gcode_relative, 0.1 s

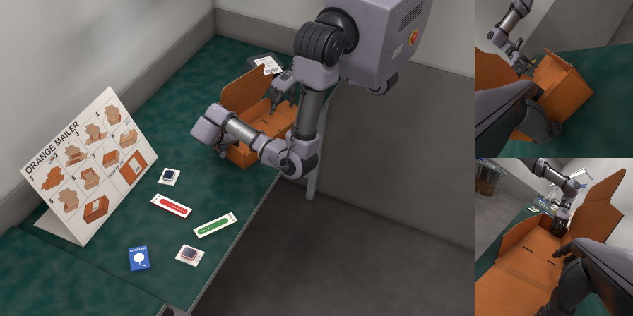R 349 -89 810, -2 28 -96, 18 95 27, 72, tips 15 -12 122, 26 105 125, 5 43 74, -11 40 66, -27 37 60. L 354 215 800, 20 -6 -98, 12 99 -4, 9, tips 15 -38 123, 22 -62 125, 5 -61 124, -12 -60 121, -31 -62 109. Base. Camera -524 1213 2112, 45 -54 -71, -77 -64 0

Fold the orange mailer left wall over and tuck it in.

T1 G91 G1 X0.0 Y0.0 Z0.0 A0.0 B0.0 C0.0 S56.7
T2 G91 G1 X-0.3 Y-0.4 Z0.2 A3.1 B-0.3 C0.7 S0.0
T2 M100 (middle) 0.0 -1.0 0.6
